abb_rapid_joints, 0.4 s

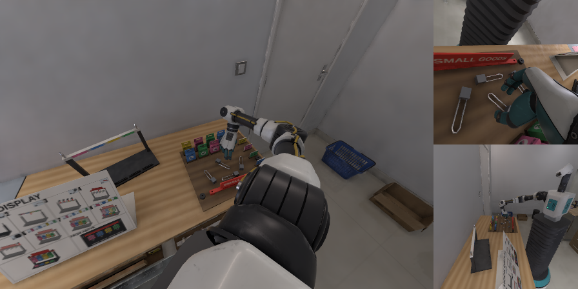R joints -2 67 76 99 -98 -112, 268 -549 110, -3 -6 -100, -17 98 -6, 41, tips 15 19 125, 23 75 125, 6 75 126, -10 40 66, -21 39 59. Torso joints 449. Base. Head -56 46. Camera 36 -73 732, 39 -57 -72, -82 -57 0
MoveAbsJ [-1.8,67.3,76.1,98.5,-97.9,-111.8], vmax, fine, tool0;
g_MoveTo 41.5;
Set_thumb [14.9,18.7,124.5];
Set_index [23.2,75.2,125.4];
Set_middle [6.1,75.3,125.8];
Set_ring [-9.8,40.0,65.7];
Set_little [-21.4,39.0,59.4];
Set_torso [448.6];
Set_base [0.0,0.0,0.0];
Set_head [-55.6,46.0];

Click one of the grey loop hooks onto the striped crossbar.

MoveAbsJ [-12.8,69.8,75.2,99.8,-98.9,-135.4], vmax, fine, tool0;
g_MoveTo 41.7;
Set_thumb [15.1,18.7,124.9];
Set_index [23.0,75.8,125.8];
Set_middle [5.2,75.0,125.7];
Set_little [-21.2,39.0,59.6];
Set_base [-0.1,-0.1,0.0];
Set_head [-55.5,45.9];
